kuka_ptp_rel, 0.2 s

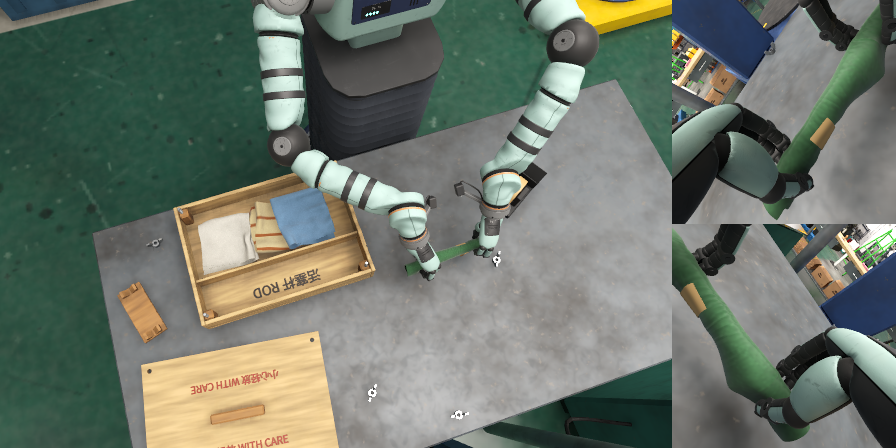R joints 56 26 -52 71 54 -70 58, 604 -80 920, 0 0 -100, 97 25 0, 18, tips 14 19 105, 18 51 106, 3 48 106. L joints 96 27 -123 72 69 -29 90, 595 62 920, 0 0 -100, -96 27 0, 18, tips 15 -20 105, 18 -53 105, 4 -49 107. Torso joints 336. Base. Camera 798 -375 2091, -29 11 -95, 31 95 1

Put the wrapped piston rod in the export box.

R: PTP_REL {A1 0.29, A2 1.83, A3 0.48, A4 5.10, A5 1.58, A6 -4.71, A7 3.94}
R: GRIP(3.0)
L: PTP_REL {A1 2.54, A2 2.20, A3 0.29, A4 4.14, A5 0.30, A6 -0.96, A7 0.27}
L: GRIP(3.5)
